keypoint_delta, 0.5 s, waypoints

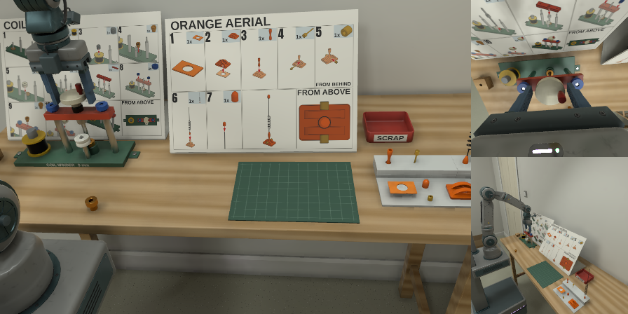R -388 416 826, 0 100 1, 99 0 -12, 70. Camera 572, -5 59 81, 100 9 0

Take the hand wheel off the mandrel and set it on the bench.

R502498500
